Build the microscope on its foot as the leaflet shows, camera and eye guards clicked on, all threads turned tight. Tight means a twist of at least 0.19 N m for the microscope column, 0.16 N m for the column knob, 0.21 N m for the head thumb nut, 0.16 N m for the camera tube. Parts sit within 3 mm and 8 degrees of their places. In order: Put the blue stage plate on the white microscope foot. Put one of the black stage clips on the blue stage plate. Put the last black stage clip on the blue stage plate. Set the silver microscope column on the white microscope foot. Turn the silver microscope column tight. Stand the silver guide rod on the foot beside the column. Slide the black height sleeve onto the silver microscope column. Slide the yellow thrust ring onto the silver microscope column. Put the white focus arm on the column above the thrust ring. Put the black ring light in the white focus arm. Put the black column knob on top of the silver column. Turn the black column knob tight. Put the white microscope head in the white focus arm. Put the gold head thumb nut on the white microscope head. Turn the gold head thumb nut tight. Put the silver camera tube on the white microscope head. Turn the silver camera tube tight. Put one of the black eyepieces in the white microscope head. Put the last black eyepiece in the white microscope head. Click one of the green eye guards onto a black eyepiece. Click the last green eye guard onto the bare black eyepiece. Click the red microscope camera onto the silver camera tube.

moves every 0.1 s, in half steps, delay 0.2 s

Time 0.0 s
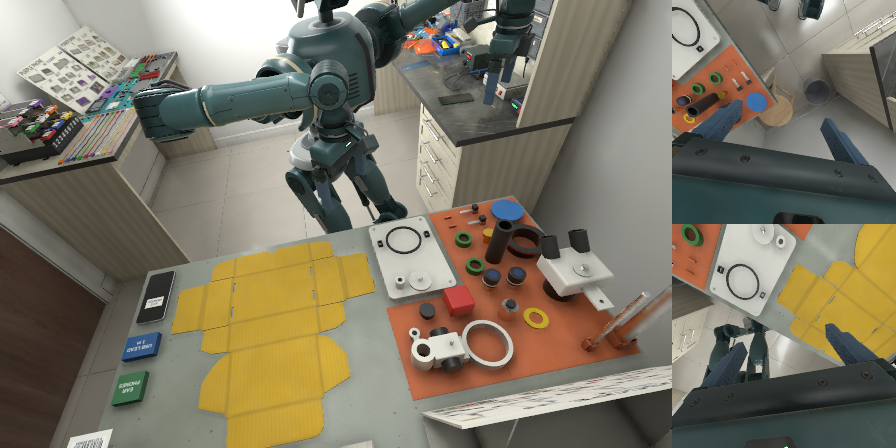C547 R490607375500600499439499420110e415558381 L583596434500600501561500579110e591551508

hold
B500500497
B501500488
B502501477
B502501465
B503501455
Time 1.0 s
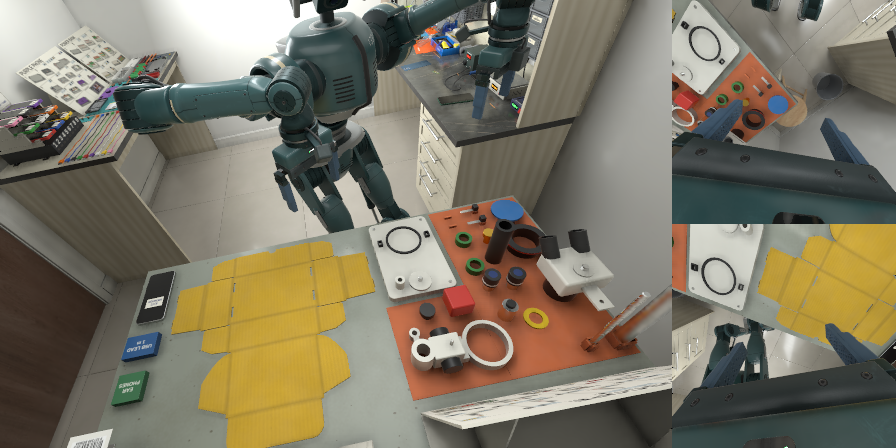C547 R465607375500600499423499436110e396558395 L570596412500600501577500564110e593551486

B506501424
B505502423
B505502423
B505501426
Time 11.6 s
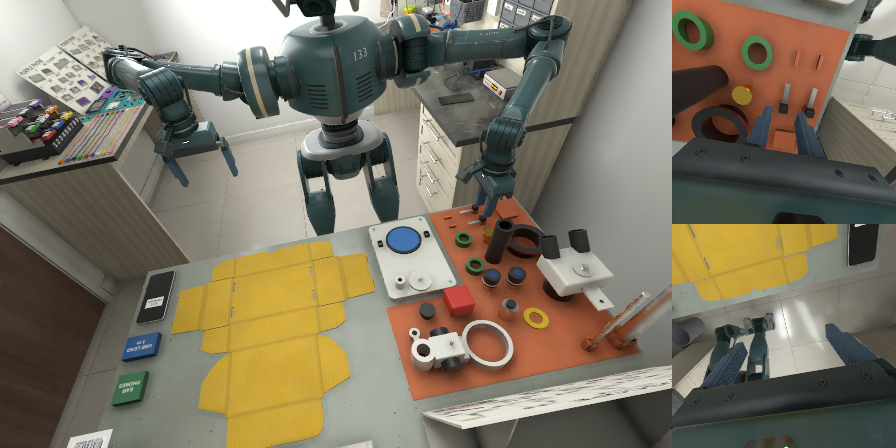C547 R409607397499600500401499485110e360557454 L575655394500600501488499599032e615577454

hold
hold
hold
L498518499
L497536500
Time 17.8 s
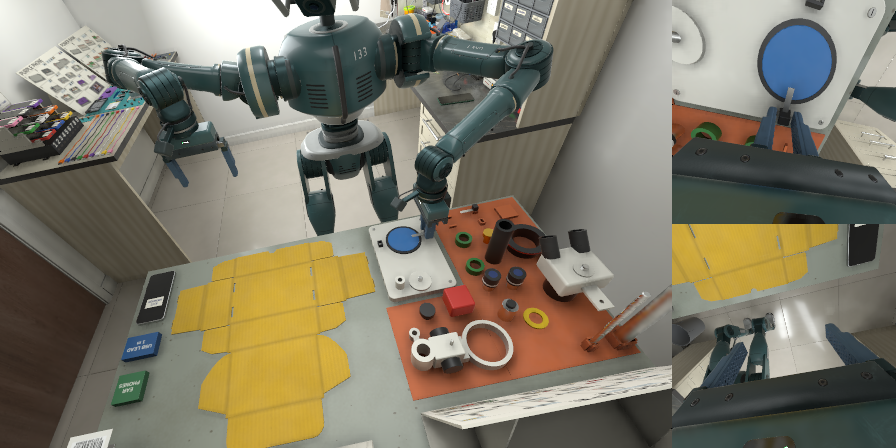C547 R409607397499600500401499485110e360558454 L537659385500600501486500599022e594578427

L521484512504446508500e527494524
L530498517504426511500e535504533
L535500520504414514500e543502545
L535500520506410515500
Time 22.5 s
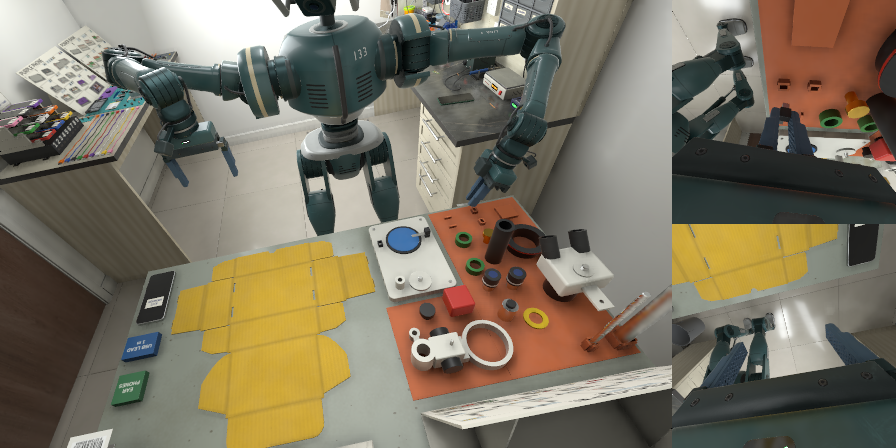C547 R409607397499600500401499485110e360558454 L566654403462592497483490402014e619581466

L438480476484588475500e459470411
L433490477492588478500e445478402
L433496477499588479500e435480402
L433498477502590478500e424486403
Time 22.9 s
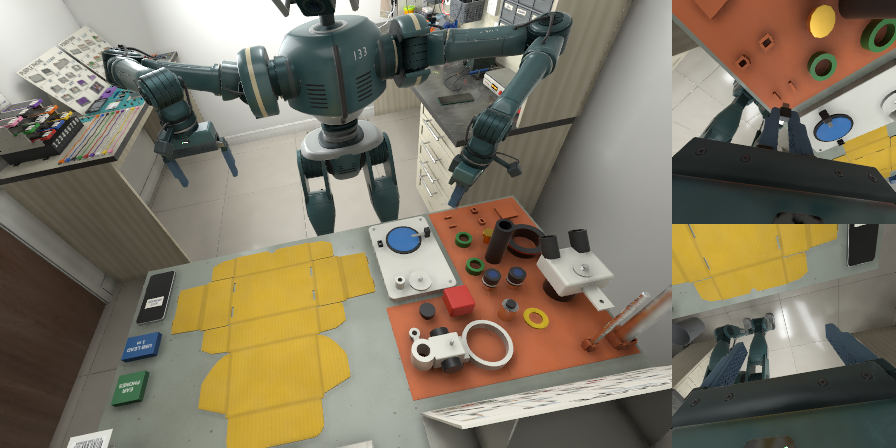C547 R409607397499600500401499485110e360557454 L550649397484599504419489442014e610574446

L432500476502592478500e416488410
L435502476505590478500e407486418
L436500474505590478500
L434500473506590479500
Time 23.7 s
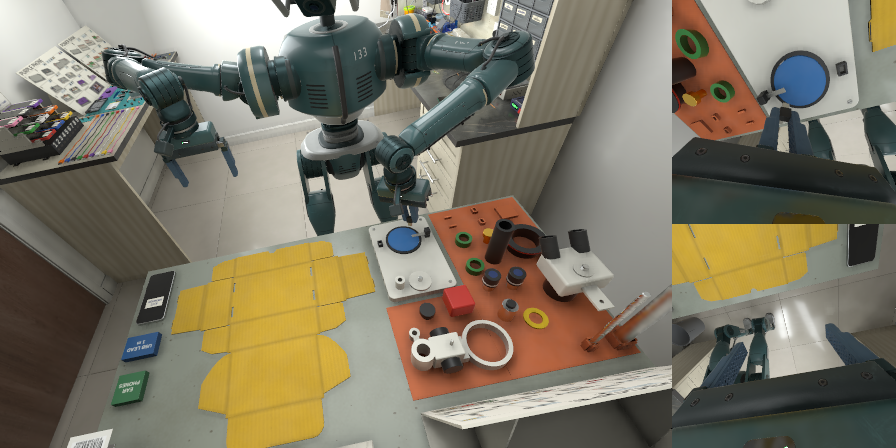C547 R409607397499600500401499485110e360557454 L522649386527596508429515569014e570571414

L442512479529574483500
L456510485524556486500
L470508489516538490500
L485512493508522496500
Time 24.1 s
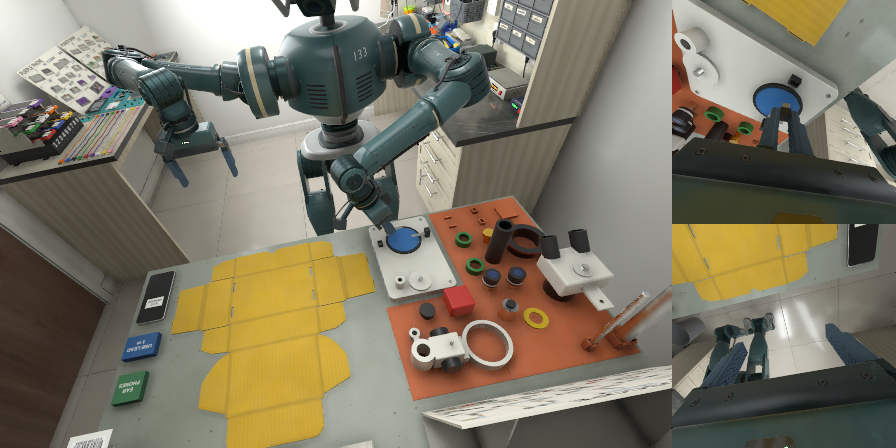C547 R409607397499600500401499485110e360558454 L509652381544590508477503597014e549576409

L495516496503508500500
L501512498
hold
hold
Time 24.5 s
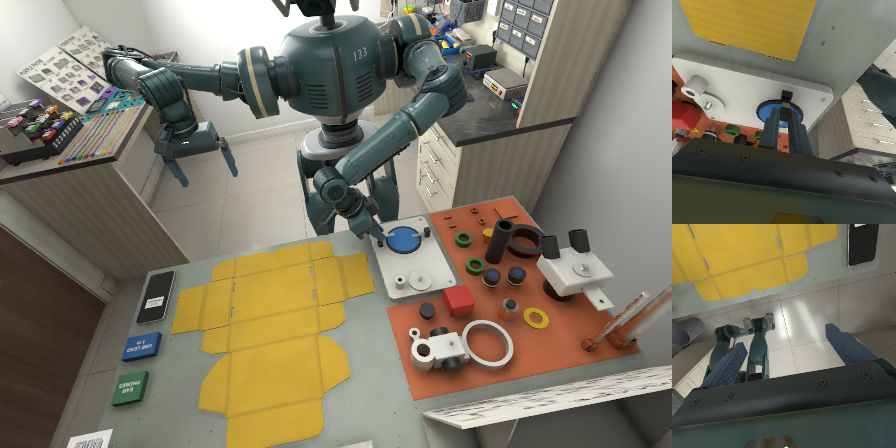C547 R409607397499600500401499485110e360558454 L508654380546588507487499599014e545578409

hold
L500502500494500488500
L500504500490500477500
L499506502489500476500
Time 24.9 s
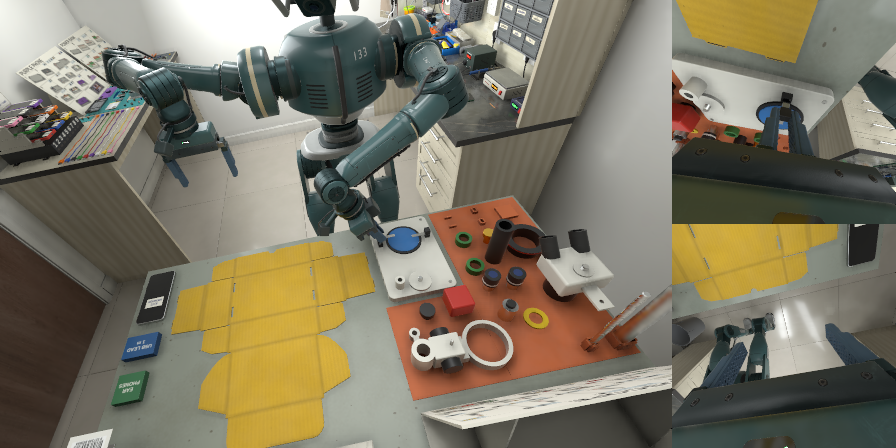C547 R409607397499600500401499485110e360558454 L508655380549587506486501599014e543579409

L499504502489498478500
L500506500493498487500
L499506502498500493500
L499504502
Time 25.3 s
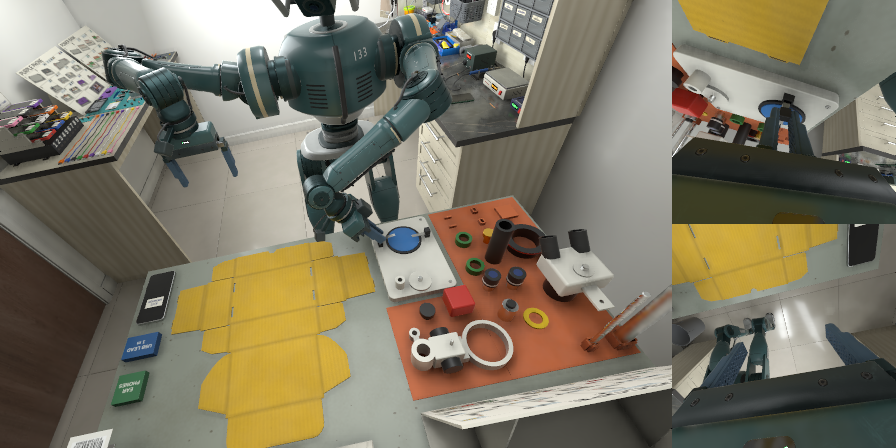C547 R409607397499600500401499485110e360558454 L508656380562578500487511599014e535580409

L496502502
L495502503
L496504505500500503500
L499504502504500511500
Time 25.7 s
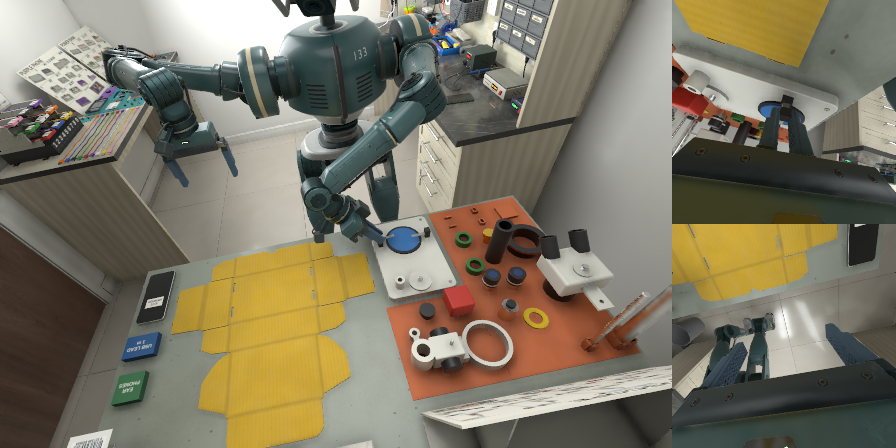C547 R409607397499600500401499485110e360558454 L507656381563578500487511599014e534581409

L500506500509502520500
L503508500513502526500
L503510500513502526500
L501510498509500517500
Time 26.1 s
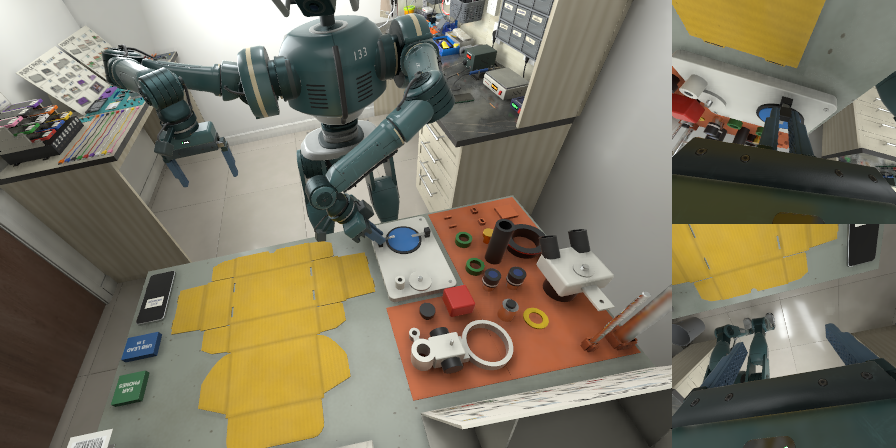C547 R409607397499600500401499485110e360558454 L508657381553585503487504599014e540580409

L501508498
L501506498
hold
hold
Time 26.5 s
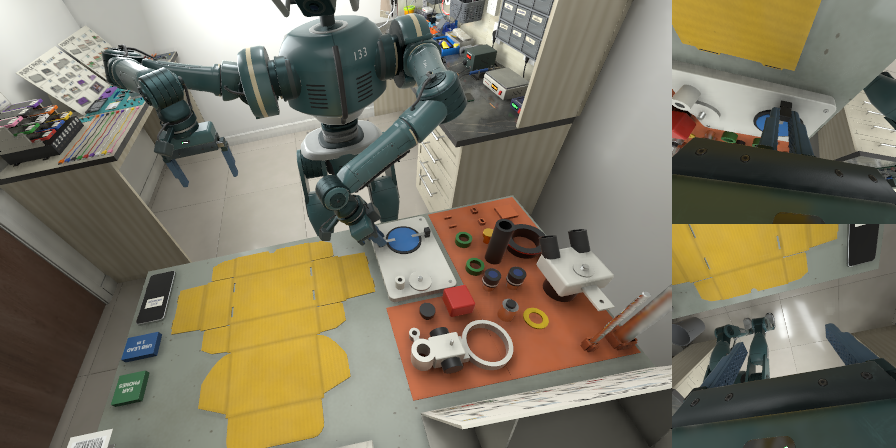C547 R409607397500600500401499485110e360558454 L508659380546588507487499599014e544581409

L500502500500500500510
L500502500500500500508
hold
hold
hold
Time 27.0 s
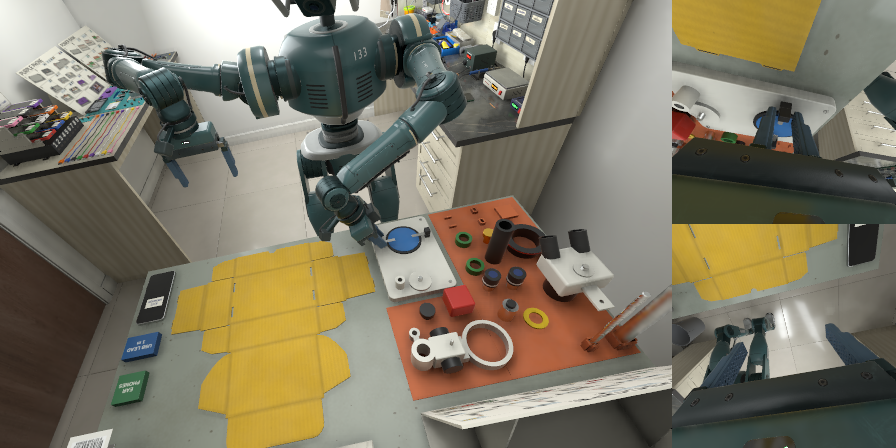C547 R409607397499600500401499485110e360558454 L508659380546588507487499599022e544581409

hold
L500478500
L500458500
L500450500
L500456500
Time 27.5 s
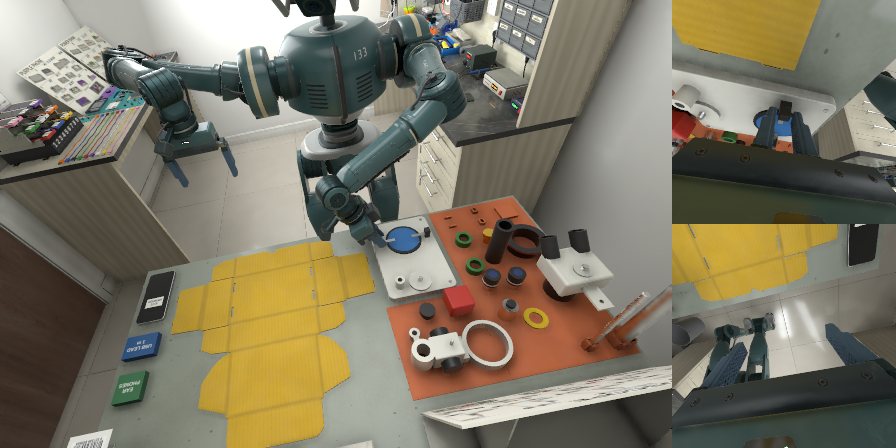C547 R409607397499600500401499485110e360558454 L508656380546588507487499599022e545579409

L500472500
hold
hold
hold
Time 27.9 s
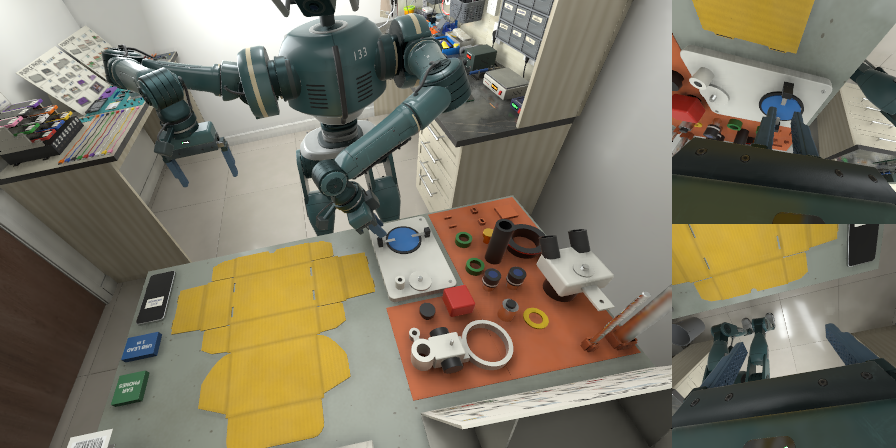C547 R409607397499600500401499485110e360558454 L508648380546588507487499599022e546575409

B503502500
B512506500
B524512500
B536519500
B545524500
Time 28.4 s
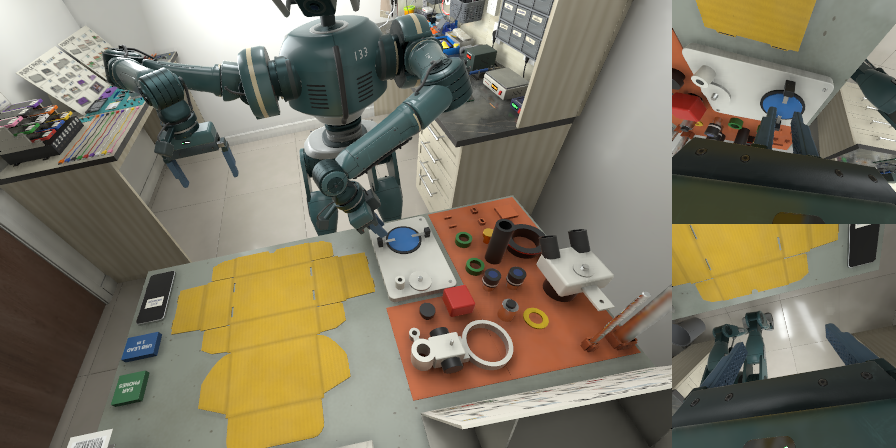C547 R412607393500600499401500485110e363558449 L511648376547588507487500599022e549575405

B551527499
B553528499
B552527499
B548525500
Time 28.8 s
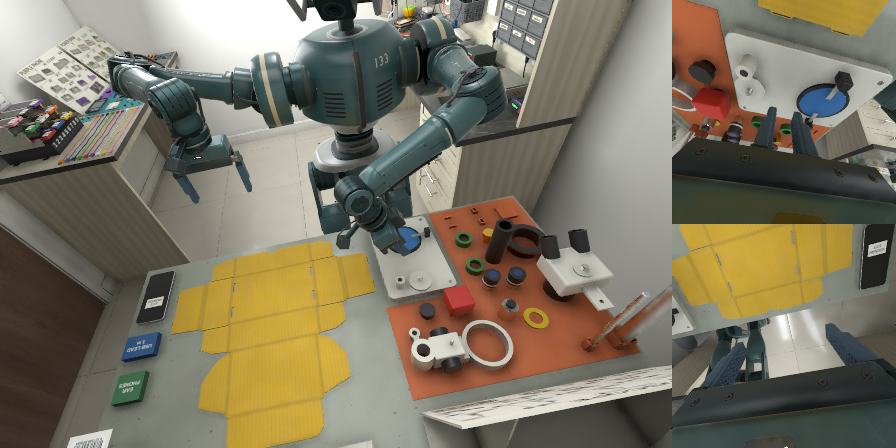C547 R427607373499600500401499485110e378558430 L525648356547588507487499599022e563575385

B541522500
B531517500
B519510499
hold
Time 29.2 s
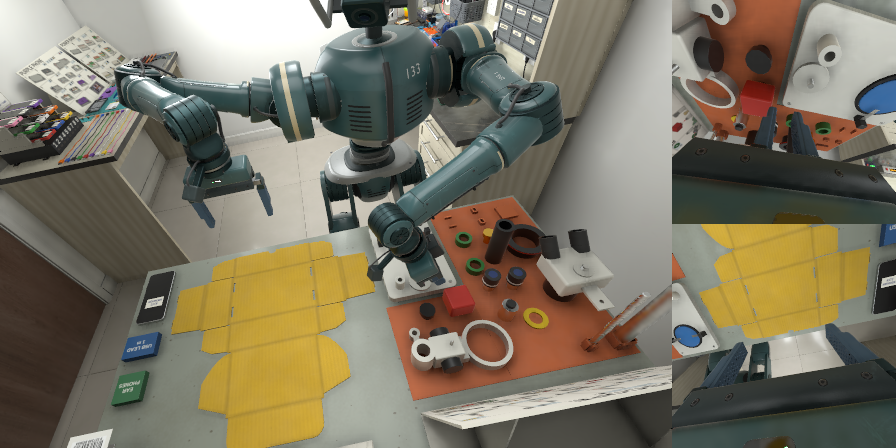C547 R438607358499600500401499485110e390558413 L537649341546588507487499599022e576575368

hold
hold
hold
hold
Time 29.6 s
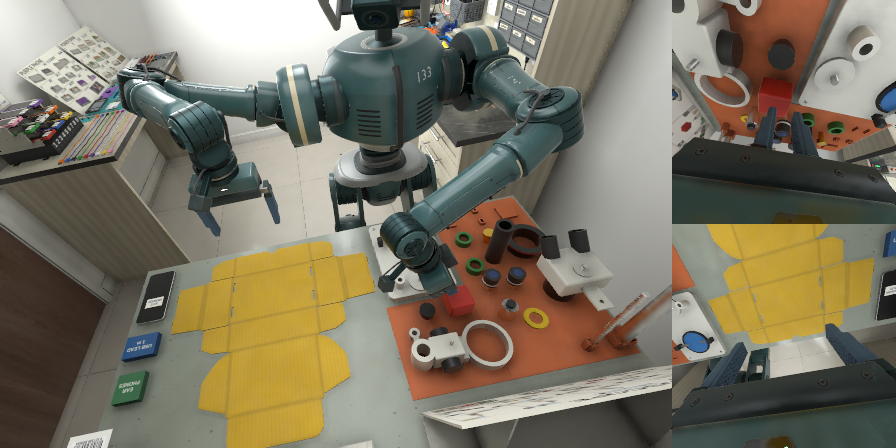C547 R439607356500600500401499486110e391558412 L538648338547588507487499599022e576575367

hold
hold
L518484494493486502507
L540468486485468506514
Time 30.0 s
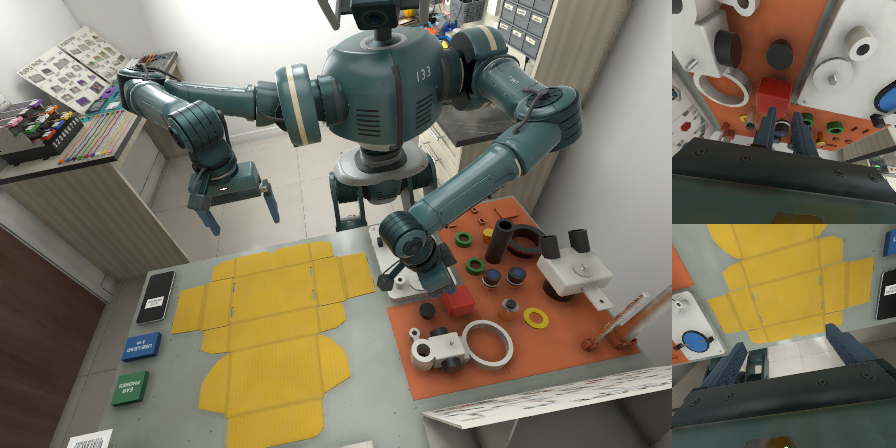C547 R440607356499600500401499486110e391558412 L538648338547588507487499599022e576575367

L564448477477450510500
L581436473471436510511
L590430467470428512500
L594434465474424513500
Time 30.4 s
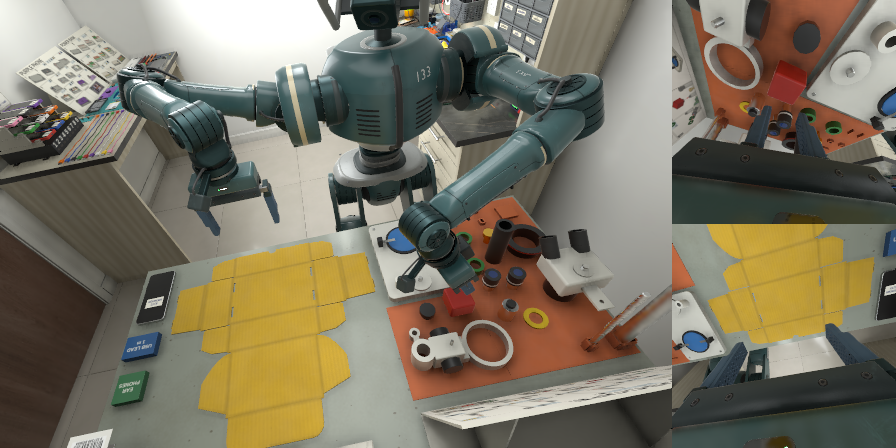C547 R440607355500600500401499486110e391558412 L551638334539592507453513587043e591568369

L599438466478422511500
L600440465483422512500
L601442463483422512500
L601442463483422512500
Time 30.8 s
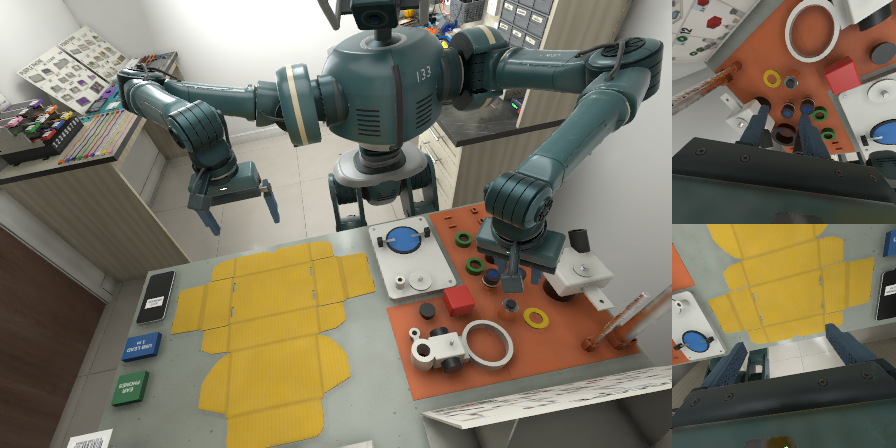C547 R440607355500600500401499486110e391558412 L570626327527596509416519550043e608562377

L601444463486422512500
L601444463486422512500
L600444462483424512500
L594446463484428510500
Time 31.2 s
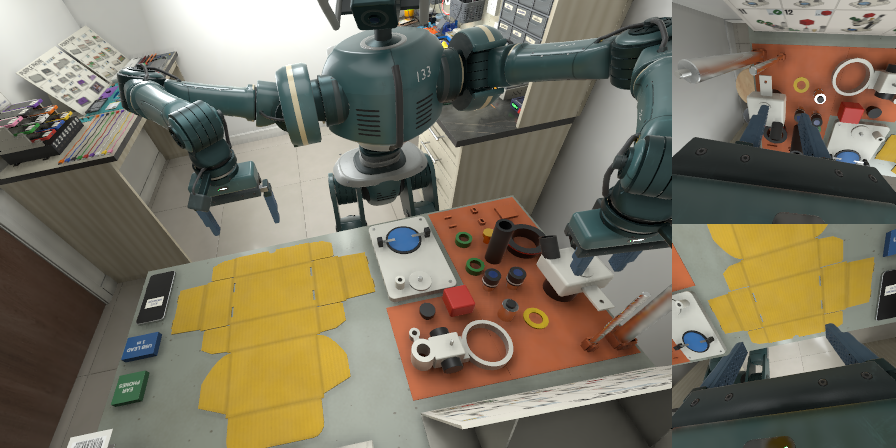C547 R440607355500600500401499486110e391558412 L595612317510599508402511483043e617560383

L578458470488442508500
L555474480492458507500
L528494487495478503500
L509510495497492500500
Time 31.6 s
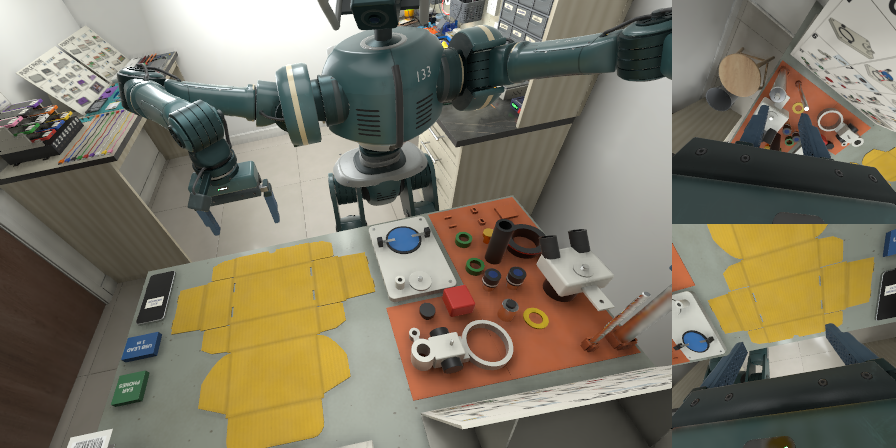C547 R440607355499600500401499486110e391558412 L611603311501600502417502444043e619559384

L501512498
hold
hold
hold
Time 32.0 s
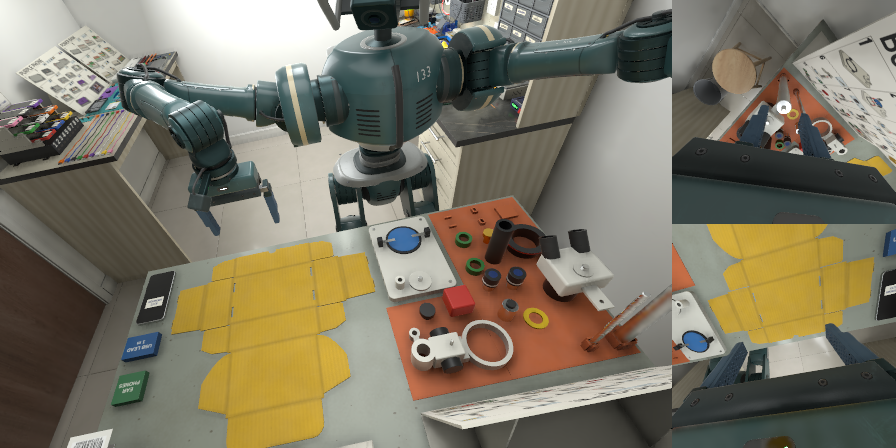C547 R440607355499600500401499486110e391558412 L613604310500600500421500438043e619560384

L499518502e504500501
L499536502e509504505
L499548502e513516503
L499552502
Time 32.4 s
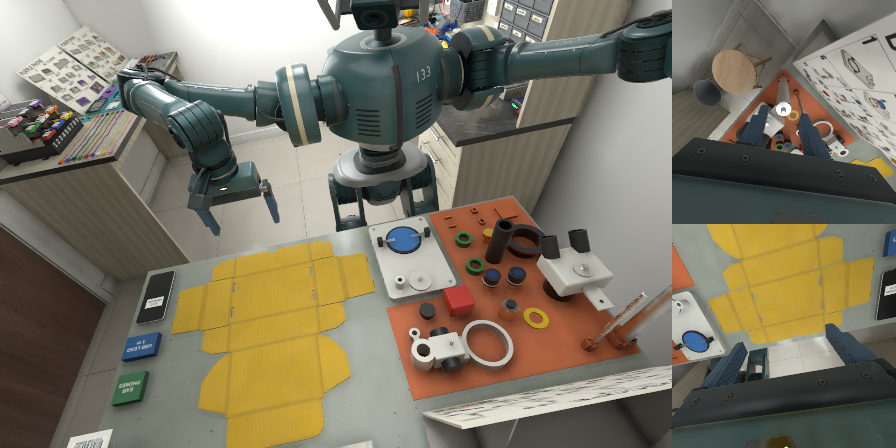C547 R440607355499600500401499486110e391558412 L613609310500600500421500439043e620560385

L500554500
L500552500
L500538500
L500526500
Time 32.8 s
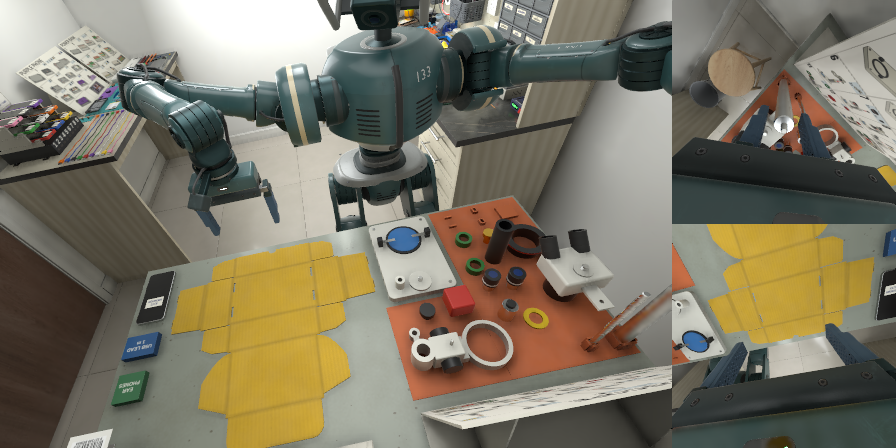C547 R440607355499600500401499486110e391558412 L613619311500600500421500439043e623565385

L500512500
hold
hold
L500500500500500500460
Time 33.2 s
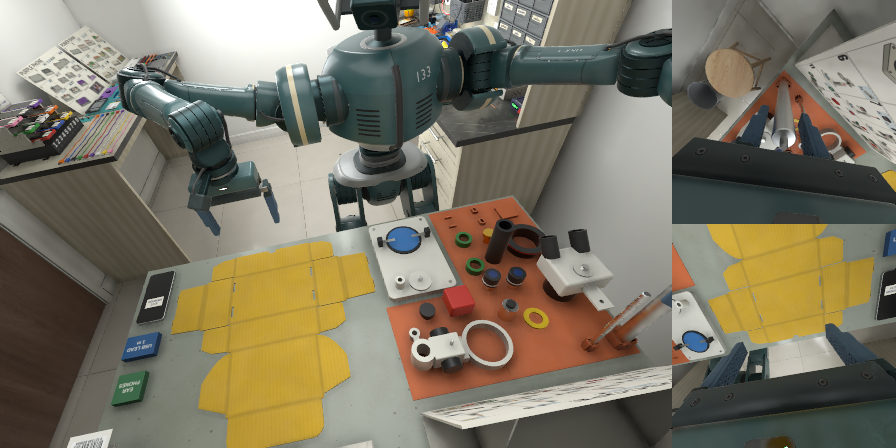C547 R440607355499600500401499486110e391558412 L613622311500600500421500439043e623567385

L500500500500500500460
L500500500500500500460
L500500500500500500467
hold
hold
